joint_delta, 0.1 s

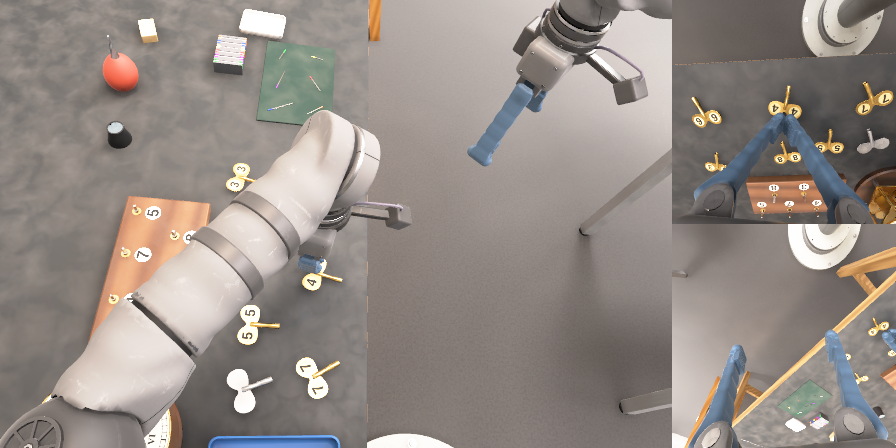R joints 91 35 -87 93 128 -114 71, 563 -162 190, 0 0 -100, -41 91 0, 124. L joints 67 33 -78 97 -145 112 -103, 524 137 45, 0 0 -100, -79 61 0, 0. Camera 275 297 702, 39 -29 -87, -40 -91 13

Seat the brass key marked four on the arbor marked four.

L492495497502495495510500
